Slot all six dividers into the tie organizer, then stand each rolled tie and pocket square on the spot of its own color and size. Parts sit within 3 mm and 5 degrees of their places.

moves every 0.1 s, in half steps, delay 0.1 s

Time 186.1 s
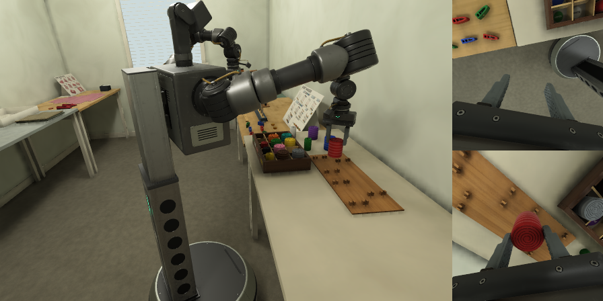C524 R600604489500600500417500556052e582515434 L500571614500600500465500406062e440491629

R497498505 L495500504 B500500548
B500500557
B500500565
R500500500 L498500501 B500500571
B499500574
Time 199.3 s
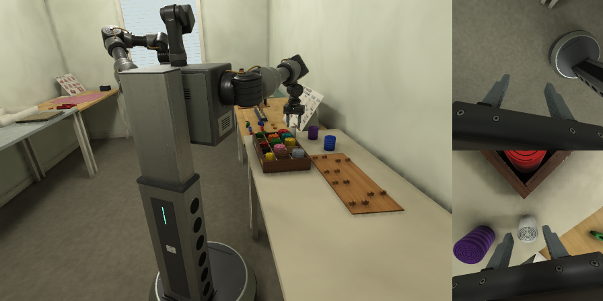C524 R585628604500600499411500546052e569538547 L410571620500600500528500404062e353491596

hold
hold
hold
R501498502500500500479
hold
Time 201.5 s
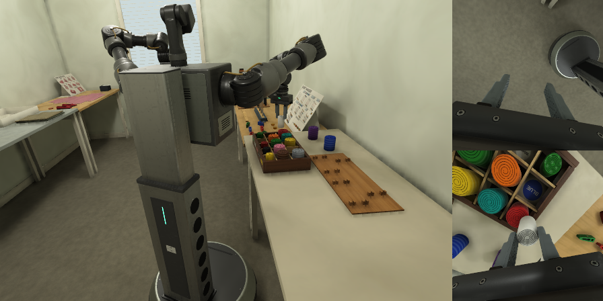C524 R559606582500600501427500568035e583515529 L410571620500600500528500404062e353491596

R410502426498528501500
R411500428499528502500
R417502430499526502500
R431502441498520501500e489494512
R449502459498512501500e487492514
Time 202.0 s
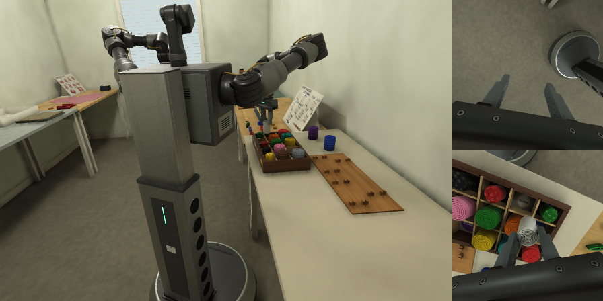C524 R538606564501600501444499583035e583515529 L410571620500600500528500404062e353491596

R471502477499506502500
hold
R499502498
hold
hold
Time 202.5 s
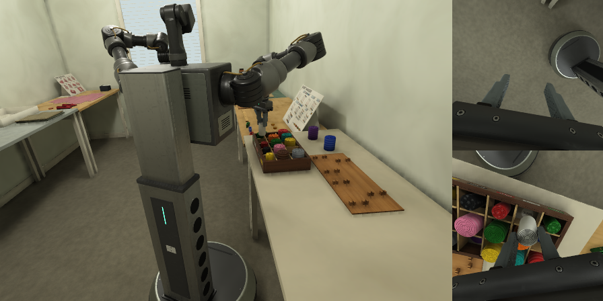C524 R535606561499600500446499584035e582514530 L410571620500600500528500404062e353491596

R500522500499500498500
R500546500
R500568500
R500576500
R499570498
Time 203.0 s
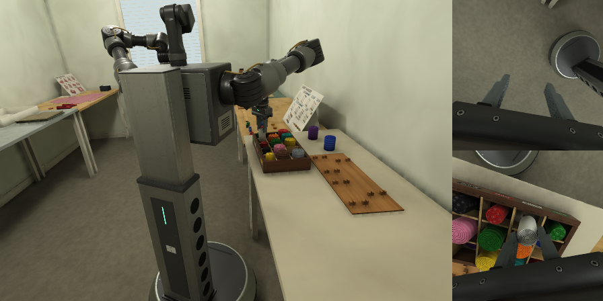C524 R535618562500600500446500584035e582524533 L410571620500600500528500404062e353491596

R500552500
R500528500
R500512500500500500510
hold
hold
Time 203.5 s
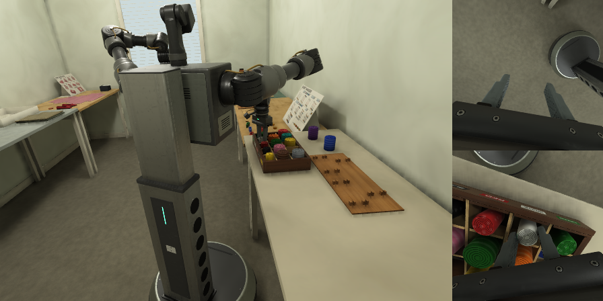C524 R535626562500600500446500584045e582530535 L410571620500600500528500404062e353491596

R499500498
hold
hold
hold
R500476500e499474496
R505450503
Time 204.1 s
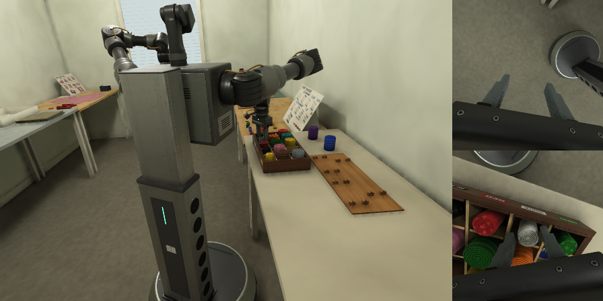C524 R535624561500600500446500584045e582528534 L410571620500600500528500404062e353491596

R526434511
R554436522
R584458532
R601484542500502500525
R610500543
